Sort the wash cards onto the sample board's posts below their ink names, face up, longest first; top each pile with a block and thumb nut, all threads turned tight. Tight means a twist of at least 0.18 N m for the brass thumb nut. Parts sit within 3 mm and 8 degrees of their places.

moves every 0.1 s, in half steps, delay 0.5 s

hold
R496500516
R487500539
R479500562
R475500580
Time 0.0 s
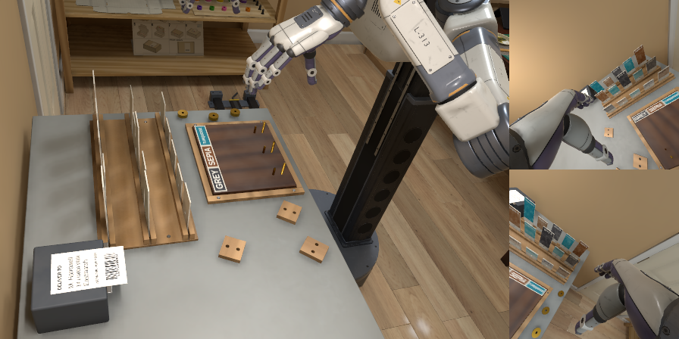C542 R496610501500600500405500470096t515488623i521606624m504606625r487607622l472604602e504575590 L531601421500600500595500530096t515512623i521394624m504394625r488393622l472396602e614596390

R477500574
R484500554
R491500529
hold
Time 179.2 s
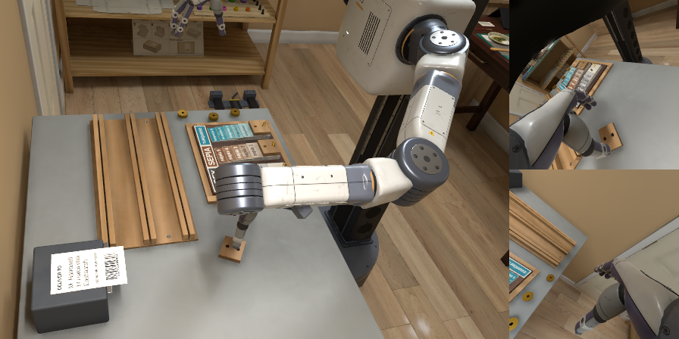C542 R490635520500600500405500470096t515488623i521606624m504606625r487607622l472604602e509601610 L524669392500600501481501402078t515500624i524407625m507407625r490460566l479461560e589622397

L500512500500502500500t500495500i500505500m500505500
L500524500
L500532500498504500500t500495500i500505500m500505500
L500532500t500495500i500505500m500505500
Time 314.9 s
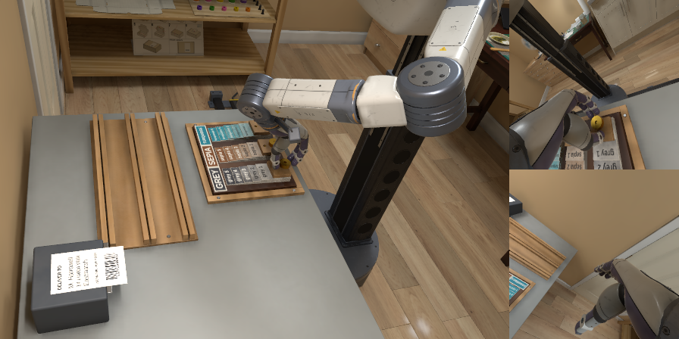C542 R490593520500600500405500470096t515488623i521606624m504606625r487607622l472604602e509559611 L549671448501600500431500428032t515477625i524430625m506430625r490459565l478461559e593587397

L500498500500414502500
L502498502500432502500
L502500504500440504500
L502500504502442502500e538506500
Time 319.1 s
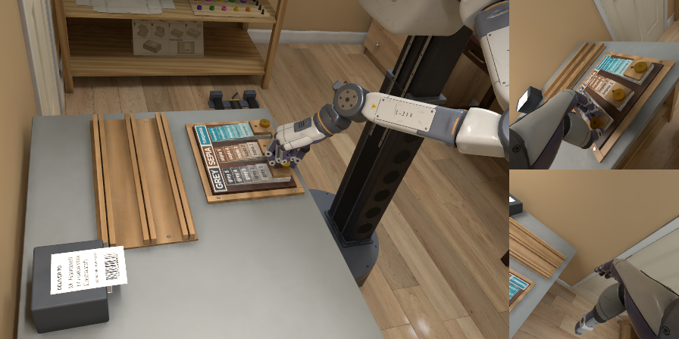C542 R490593520500600500405500470096t515488623i521606624m504606625r487607622l472604602e509559611 L549671448501600499599499486018t515471624i524438625m506437625r490460561l479460556e632592394

L496500500500558500500t500483495i498508497r499499499
L496500500500560500500
L498500500502576500500
L498500502502596500500t499483495r500498499
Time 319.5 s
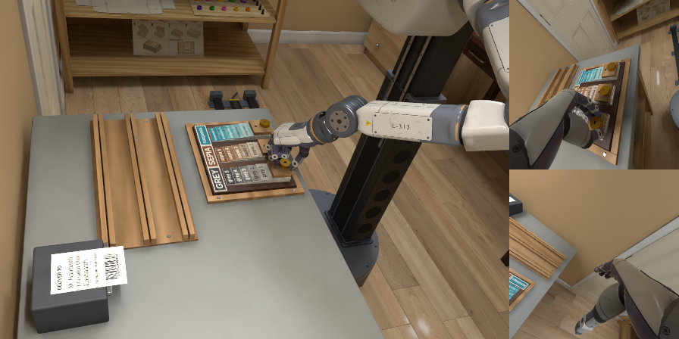C542 R490593520500600500405500470096t515488623i521606624m504606625r487607622l472604602e509559610 L549671448501600500582499442018t515471624i525438626m506437625r490459558l479459553e627584391

L498500502502608498500e420524515
L498498502500612498500
L498498504500616498500
L498498504500614498500
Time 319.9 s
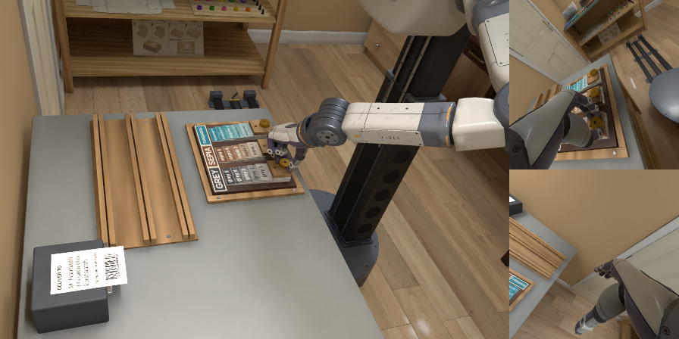C542 R490593520500600500405500470096t515488623i521606624m504606625r487607622l472604602e509559610 L549671447500600499546499411018t516470624i524438625m506437625r490458556l478458551e619585391

L498498504500614498500e407512536
L498498504498614500500
L498498504498616500500t498484495e415494536
L500498504498616498500
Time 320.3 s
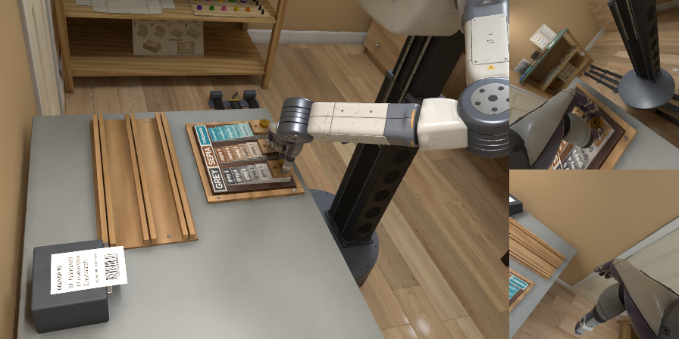C542 R490593520500600500405500470096t515488623i521606624m504606625r487607622l472604602e509559610 L549671447500600500481500402018t516470624i524438625m506437625r490457556l478458551e607588393

L500498504498616498500e434488533
L500498504498616500500
L500498502498616500500
L500498504498616500500e453466523
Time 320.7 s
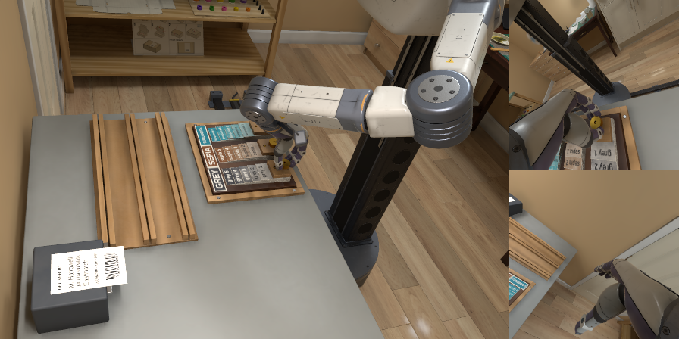C542 R490593520500600500405500470096t515488623i521606624m504606625r487607622l472604602e509559610 L549671447499600501416500446018t516470624i525437625m506437625r490457556l478458551e590591400

L500498502498600500500
L500498502498578500500e468462512
L500498502498546500500e475470511
L500498500500520500500
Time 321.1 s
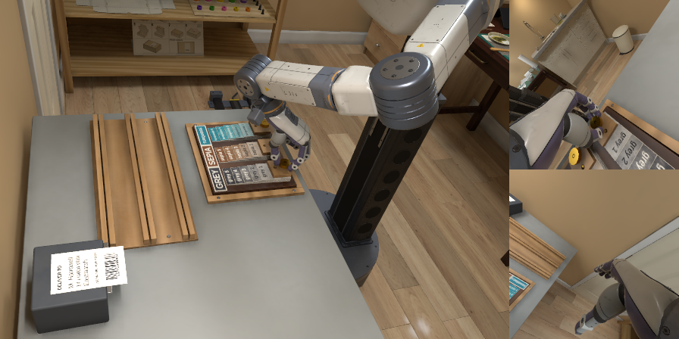C542 R490593520500600500405500470096t515488623i521606624m504606625r487607622l472604602e509559610 L549671447500600501403500525018t515470624i525437625m506436625r490457556l478458551e577589406

L500498500500504500500
hold
hold
hold
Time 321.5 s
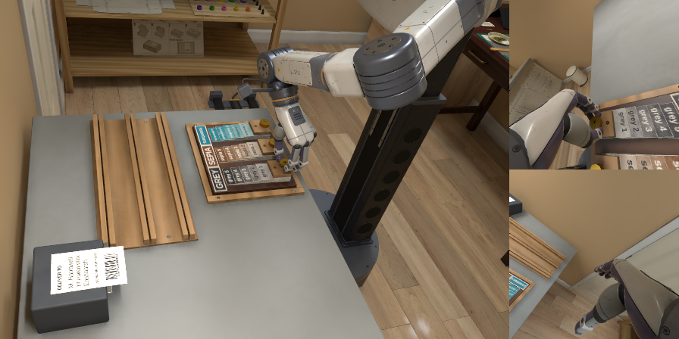C542 R490593521500600500405500470096t515488623i521606624m504606625r487607622l472604602e509559611 L549671448500600500446500584018t515470624i524437625m506436625r490457556l478458551e568581410

L502498500
L504496500
hold
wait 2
L502498500500498500500t499490497i499506498m500505498
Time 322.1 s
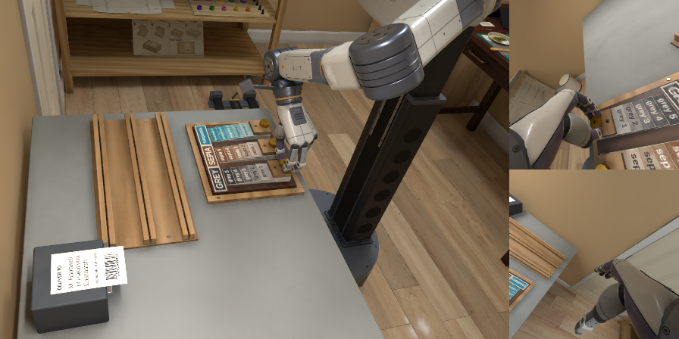C542 R490593520500600500405500470096t515488623i521606624m504606625r487607622l472604602e509559611 L549671448500600500450500586018t515470624i524437625m506436625r490457556l478458551e568580410

L502498500500494500500t500498500i500501500m500501500
L502498500500478500500t500501500i500498500m500498500
L502498500500458500500t500503500i500496500m500496500
L502498500500426500500t500505500i500494500m500494500r500501501l500500501
L500500500500402500500i499494500m500496500r500502504l500501504
L500502500500390500500i499497500l500501503e530516481
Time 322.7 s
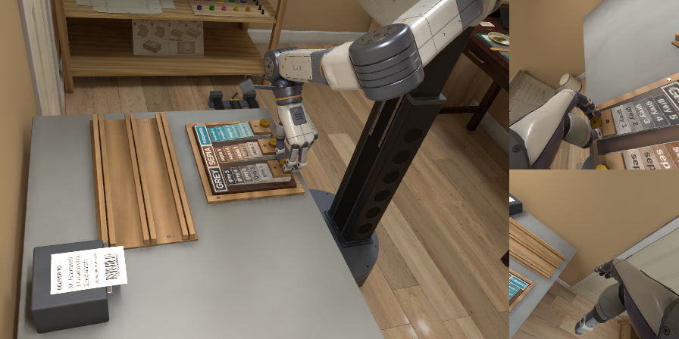C542 R490593520500600500405500470096t515488623i521606624m504606625r487607622l472604602e509559611 L549671448500600500449500586019t515470624i525437625m506436625r490457556l478458551e568580410

L498500500500386500500r500502506l501502505
L498500498500386500500r500500504l500500503
L500500498500386500500r500500504l500500503e560506465
L502500500500386502500r500500502
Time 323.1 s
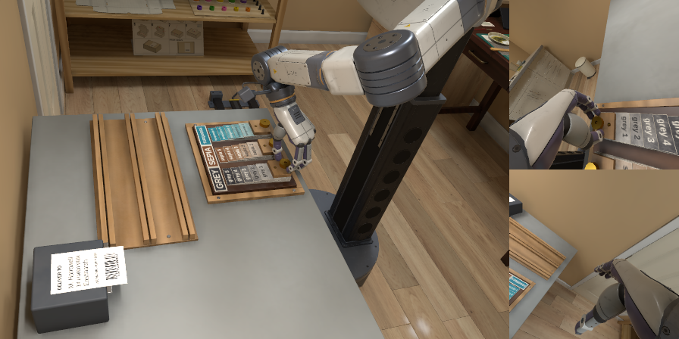C542 R490593521500600500405500470096t515488623i521606624m504606625r487607622l472604602e509559611 L549670448500600500420500559029t515475625i525432626m506431625r490457556l478458552e570582409

L500500500502386502500r500500502
L500500500502386502500r500500502l501500501e587496462
L500500498500386502500
L500500498500386502500r500501501e592482468
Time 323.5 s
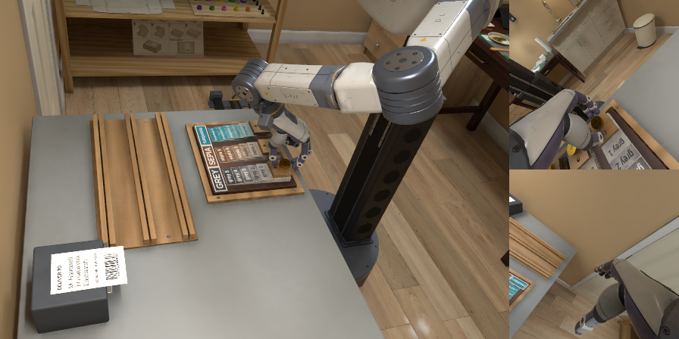C542 R490593520500600500405500470096t515488623i521606624m504606625r487607622l472604602e509559611 L549670448501600499402501482032t515477625i524430626m506430625r490459563l478460557e578586404

L502500500500386502500l500501501
L502500500500394502500
L502500500500402502500
L502500500500414502500e554478490
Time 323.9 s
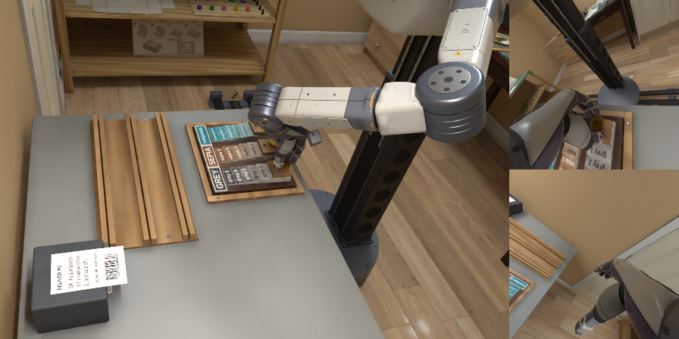C542 R490593520500600500405500470096t515488623i521606624m504606625r487607622l472604602e509559611 L549670448501600499456500410032t515477625i524430626m506430625r490459566l479460559e598585395

L502500502500430502500
L500500504500440502500
L502500504502444502500e532506502
L502500502502442502500e542520505
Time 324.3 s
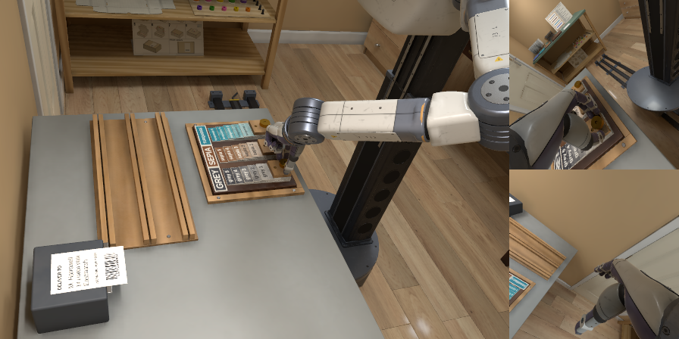C542 R490593520500600500405500470096t515488623i521606624m504606625r487607622l472604602e509559611 L549670447501600499523499403032t515477625i524430626m506430625r490460566l478461559e611582391

L502500500500440500500e545534509
L500498500500440500500e541540513
L498500500498438502500
L498500500498428502500
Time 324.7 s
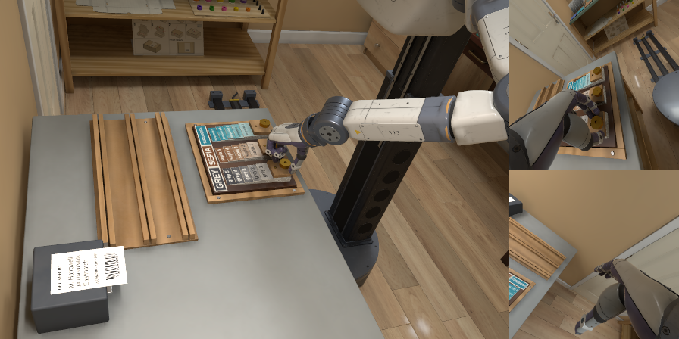C542 R490593521500600500405500470096t515488623i521606624m504606625r487607622l472604602e509559611 L549671448501600500570499429032t515477625i524430626m506430625r490460566l478461560e622580390

L498500500500416502500
L498500500500402502500
L498500500498394500500
L500500502498396500500
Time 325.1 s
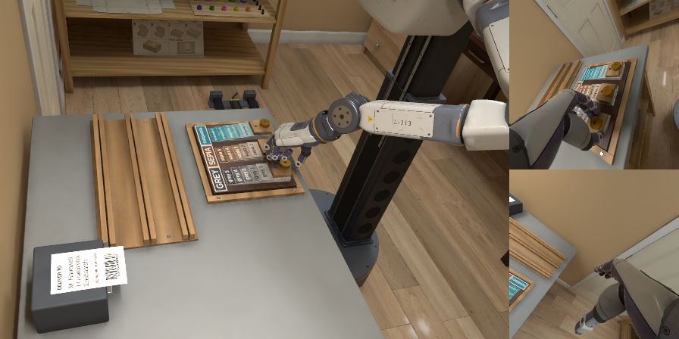C542 R490593520500600500405500470096t515488623i521606624m504606625r487607622l472604602e509559611 L549671448501600500594499465032t515477625i524430626m506430625r490460566l478461560e630587392

L500500502498416500500
L500500502498444498500
L500502502498474498500
hold
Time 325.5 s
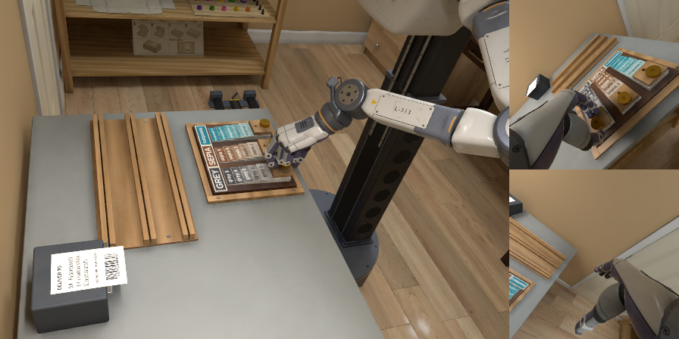C542 R490593520500600500405500470096t515488623i521606624m504606625r487607622l472604602e509559611 L549670448500600501598500521032t515477625i524430626m506430625r490460566l478461560e631596395

hold
L500500500500500500500
hold
hold
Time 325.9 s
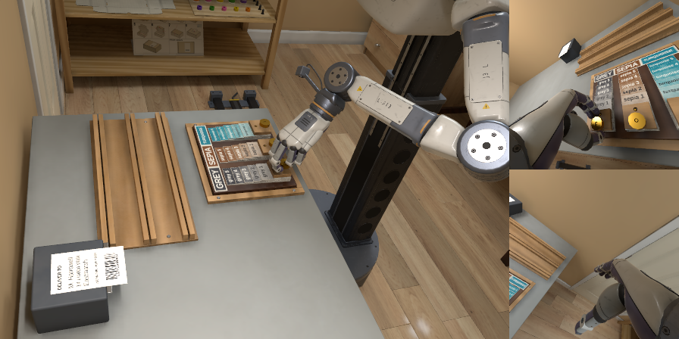C542 R490593521500600500405500470096t515488623i521606624m504606625r487607622l472604602e509559611 L549670448500600500574500568032t515477625i524430626m506430625r490460566l478461560e626612404

hold
hold
L500502500
hold
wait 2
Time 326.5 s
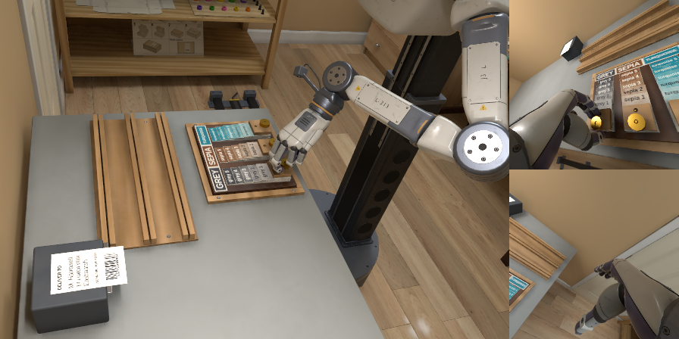C542 R490593520500600500405500470096t515488623i521606624m504606625r487607622l472604602e509559611 L549670448500600500573500569032t515477625i524430626m506430625r490460566l478461560e626614405

L500500500500502500500t500494500i500506500m500505500
L500500500500504500500
L500500500500506500500t500494500i500506500m500505500
L500500500500506500500t500499500i500506500m500505500
L500500500500506500500i500506500m500505500
L500500500500508500500t500496499i499502499m500501500
L500500500500522500500t501488497i499504498m500502498r500500499l501500499
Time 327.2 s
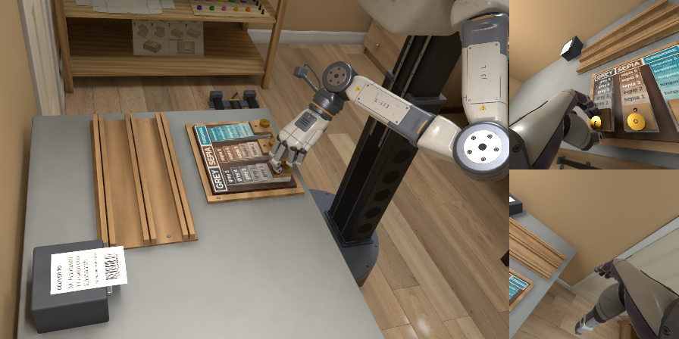C542 R490593520500600500405500470096t515488623i521606624m504606625r487607622l472604602e509559611 L549671448500600500573500568026t515474625i524433626m506433625r490460566l478461560e626613405

L500500500500542500500t501482495i499507497m500505497r500500497l501500497
L500500500500572500500t502480494i499510497m500507497
L500500500502596500500r500500497l501500497
L500500500502604500500r500500497
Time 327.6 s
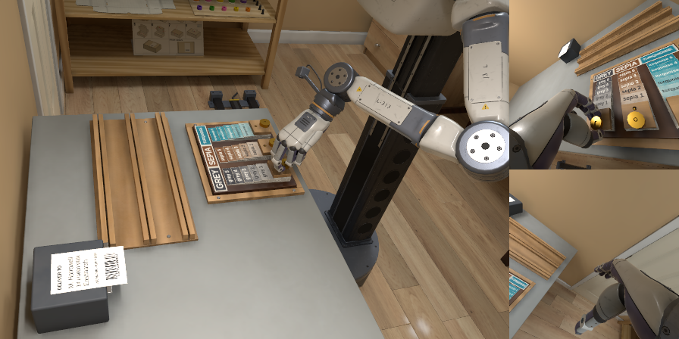C542 R490593520500600500405500470096t515488623i521606624m504606625r487607622l472604602e509559611 L549671448500600500576500565021t515473625i524438626m506437626r490460566l478461560e626612404

L500500500502600498500r500500497l500500498
L500500500502586500500i498510497r500500497l500500498
L500500500502570500500e482456484
L500500502502560500500t501484495i498508497m500505498r500499497l500499498
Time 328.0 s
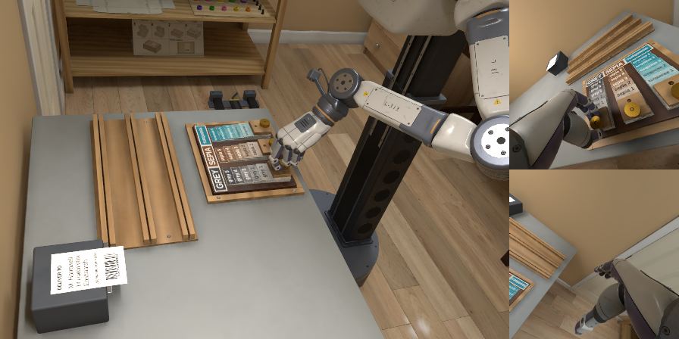C542 R490593521500600500405500470096t515488623i521606624m504606625r487607622l472604602e509559611 L549671448500600499592500540019t515471625i524437625m506437625r490460564l479461557e629605399

L500500500500558500500t501487497i498507498m500504499l500499498
L500500500500558500500e467476492
L500500500500558500500r499499499l500499499
L498500500500558500500t500487496m500504498
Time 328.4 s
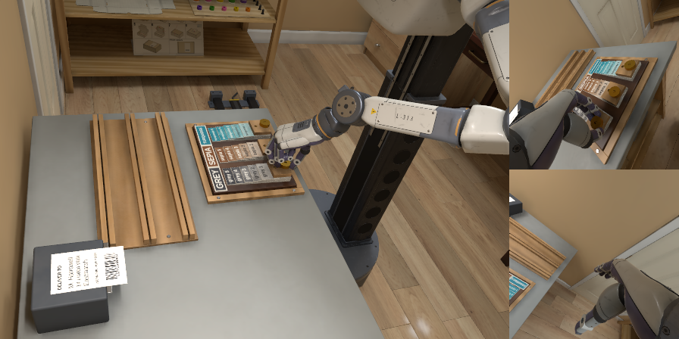C542 R490593520500600500405500470096t515488623i521606624m504606625r487607622l472604602e509559611 L549671448501600499596499471018t515471624i524437626m506438625r490460560l479461554e631589393

L500500500500560500500t500485496i499509498m500505498r500499499l500499499
L500500500502574498500t500483495i499510497m500506498r500499499
L500500502502592498500t500482494i499511496m500506497r500498499
L500500502500604500500m500507497
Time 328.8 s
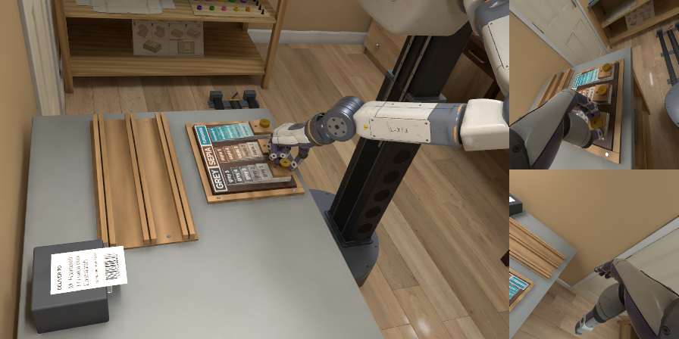C542 R490593520500600500405500470096t515488623i521606624m504606625r487607622l472604602e509559611 L549671448500600499572499430019t516471625i523436626m506437625r490460557l479460552e624582390

L500500502500610500500e413524520
L500500502500612498500i498510497
L500498502500616498500
L500498502500614500500
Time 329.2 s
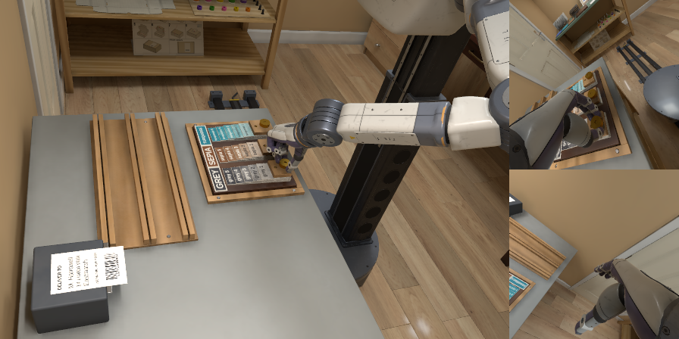C542 R490593520500600500405500470096t515488623i521606624m504606625r487607622l472604602e509559611 L549671447500600500531500405018t515470625i524436626m506437625r490458556l478459551e615585391

L500500502498616500500e413506536
L500498502498614500500e415490534
L500498502498614500500
L500498500498616500500e436490533
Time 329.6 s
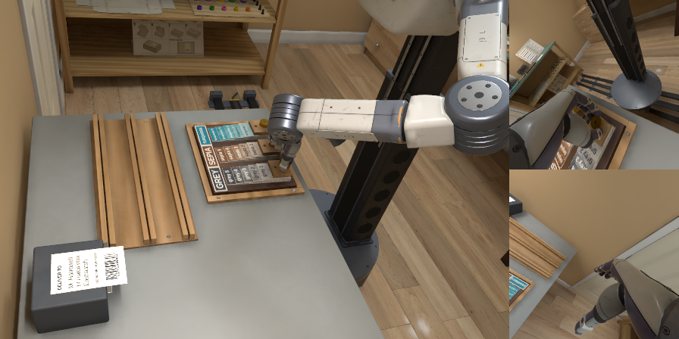C542 R490593520500600500405500470096t515488623i521606624m504606625r487607622l472604602e509559610 L549671448500600500454500411018t515470624i524437625m507437625r490457556l478459551e598590396

L500498500498616500500
L500498500498614500500
L500498502498612500500e457472521
L500498500500600500500t500485496i499509498m499505498e457458519
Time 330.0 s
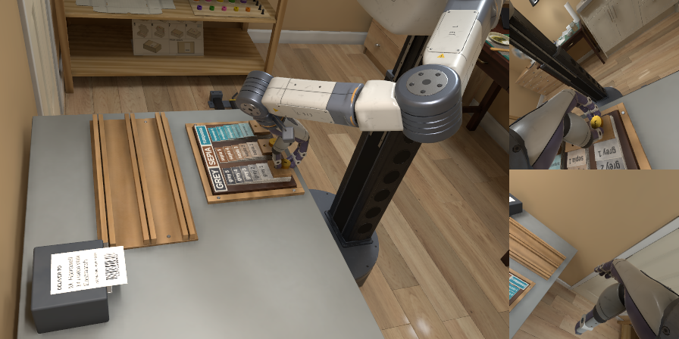C542 R490593520500600500405500470096t515488623i521606624m504606625r487607622l472604602e509559610 L549671448500600501407500463018t515470624i524437626m507437625r490457556l478459551e585590402

L500498500500580500500t500483495i498510497m499506497
L500498500500550500500i498511497
Lt500488497i499508498m500504499
L500498500500504500500
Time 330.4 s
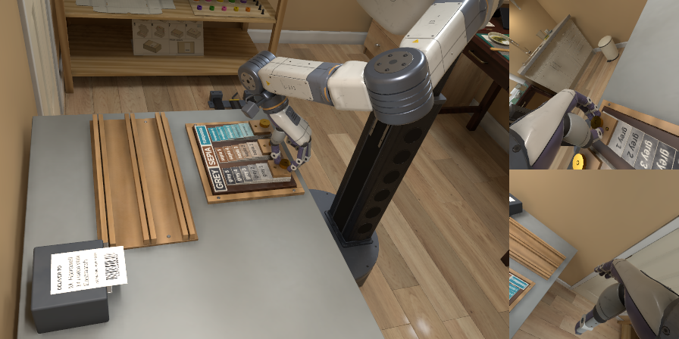C542 R490593521500600500405500470096t515488623i521606624m504606625r487607622l472604602e509559610 L549671448500600500414500552018t515470624i524437626m507437625r490457556l478459551e572586408

Le496496504
Lt500487496m500504498
hold
hold
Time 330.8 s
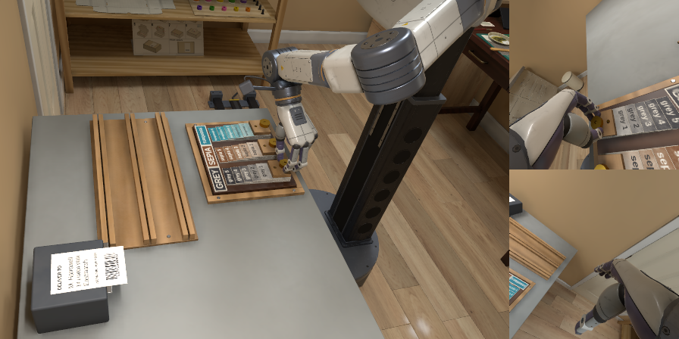C542 R490593520500600500405500470096t515488623i521606624m504606625r487607622l472604602e509559611 L549671448501600500449500586018t515470624i524437626m506437625r490457556l478459551e569582410

hold
hold
hold
hold
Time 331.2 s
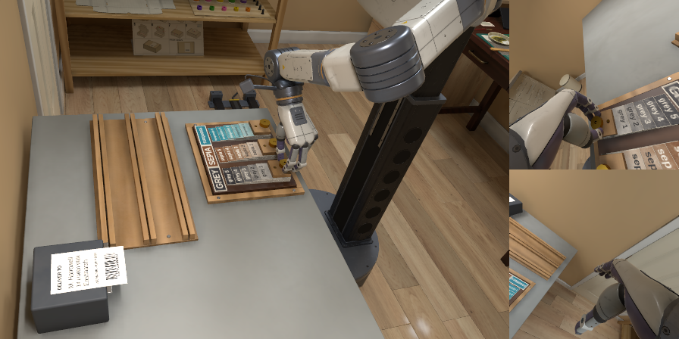C542 R490593520500600500405500470096t515488623i521606624m504606625r487607622l472604602e509559611 L549671448501600500450500586019t514471625i524437626m506437625r490457556l478459551e569581410

L500498500500498500500t501491498i499506498m500503499
L500498500500494500500t500497500i500502500m500501500
L500498502500478500500t500501500i500499500m500499500
L500498500500458500500t500503500i500496500m500497500
L500500500500428500500t500505499i500494499m500495499
L502500500500402500500t501505499i499493499m500494499r500501502l501502503
L500500500500388500500t501502500i499497500m500497500r500502506l500502505e533514480
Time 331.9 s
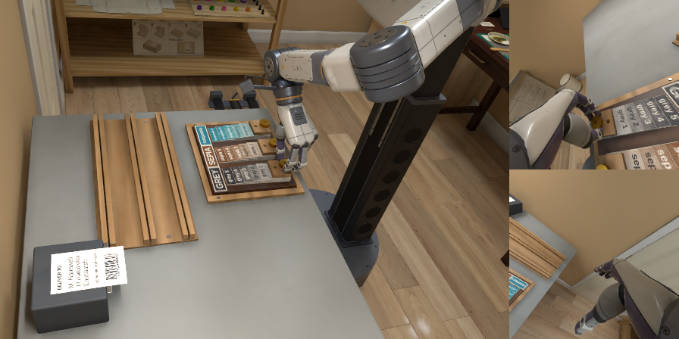C542 R490593520500600500405500470096t515488623i521606624m504606625r487607622l472604602e509559611 L549671448501600500448500585020t514471625i525437626m506437625r490457556l478459551e569581410

L500500498500386500500r500501504l500501504
L500500498500386500500i500501500r500503504l500500502
L502502500500388500500r500502503l501500502e558506467
L500502500500386500500r500501503
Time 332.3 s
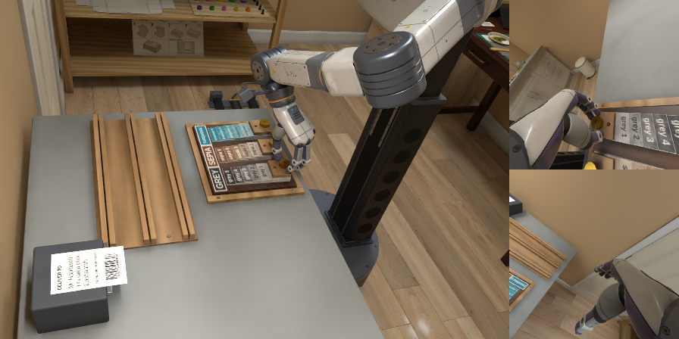C542 R490593521500600500405500470096t515488623i521606624m504606625r487607622l472604602e509559611 L549670448500600500414500551030t514476624i524430625m506431625r490457557l478459552e572584408

L500500498500386502500l500500502
L502500498500386502500r500500502l500500502e587492460
L502500498502384502500r500500502
L500500500502386502500r500499501l500500501
